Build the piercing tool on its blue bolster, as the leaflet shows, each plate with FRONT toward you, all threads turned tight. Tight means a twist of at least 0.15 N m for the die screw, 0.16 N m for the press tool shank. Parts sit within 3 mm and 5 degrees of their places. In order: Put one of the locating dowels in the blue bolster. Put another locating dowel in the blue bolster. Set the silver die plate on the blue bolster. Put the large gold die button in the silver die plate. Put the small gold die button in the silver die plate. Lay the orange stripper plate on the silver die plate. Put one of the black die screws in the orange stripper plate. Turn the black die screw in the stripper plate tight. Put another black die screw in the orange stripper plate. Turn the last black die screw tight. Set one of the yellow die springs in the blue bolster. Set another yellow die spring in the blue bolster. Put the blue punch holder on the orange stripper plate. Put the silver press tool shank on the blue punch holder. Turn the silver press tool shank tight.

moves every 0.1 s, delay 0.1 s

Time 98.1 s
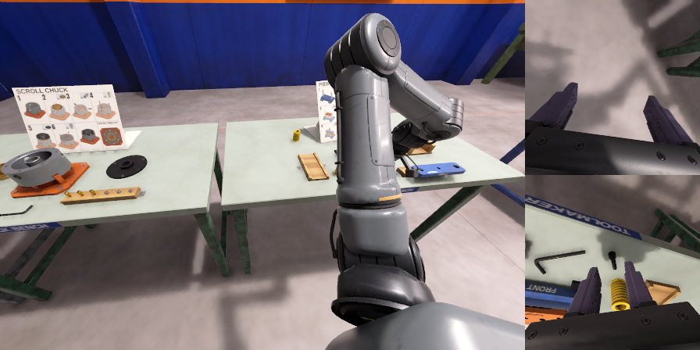C543 R596616374484596523421501439035e543516342 L412692231485594530560484578094e452630142 E427543

R495527506500502500500
R496520505e502510509
R498511503
R500503501500500500500
hold
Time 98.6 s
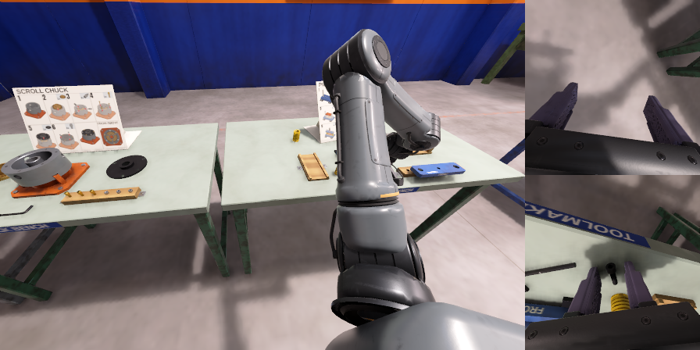C543 R594627376484596523419500441035e544520346 L412693231485594530560484578094e452630142 E427543

R500500500500500500465
hold
hold
hold
hold
hold
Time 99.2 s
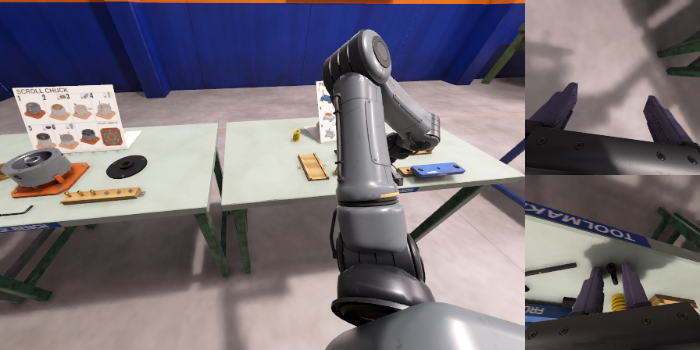C543 R594628376484596523419500441021e544520346 L412693231485594530560484578094e452630142 E427543

hold
hold
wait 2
R500488501502497498500
R501477502504493496500
R502479503505490495500e488495495
